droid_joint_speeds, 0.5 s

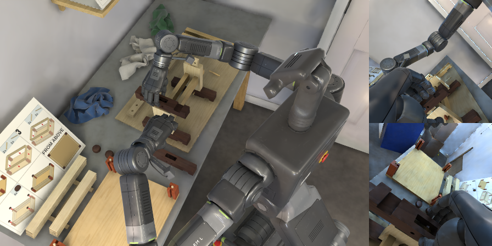R joints 83 1 -57 62 94 -88 -48, 486 108 245, 1 1 -100, -29 96 1, 30, tips 15 24 124, 21 69 125, 3 69 125, -12 69 121, -28 66 110. L joints -5 80 35 129 132 -64 -42, 307 233 330, 23 -38 -89, -17 89 -43, 42, tips 15 -18 125, 21 -76 126, 4 -75 126, -12 -76 121, -28 -78 109. Torso joints 292. Base. Camera -130 575 1223, 40 -38 -83, -72 -69 -3

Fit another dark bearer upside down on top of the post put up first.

[-0.04, 0.01, -0.01, 0.01, -0.02, 0.03, -0.02, 0.84, 0.000, 0.000, 0.000, 0.000, 0.000, 0.000, 0.000, 0.000, 0.000, 0.000, 0.000, 0.000, 0.000, 0.000, 0.000, 0.00, 0.00, 0.00, 0.00, 0.00, 0.00, 0.00, 0.55, 0.000, 0.000, 0.000, 0.000, 0.000, 0.000, 0.000, 0.000, 0.000, 0.000, 0.000, 0.000, 0.000, 0.000, 0.000, 0.000, 0.000, 0.000, 0.000]
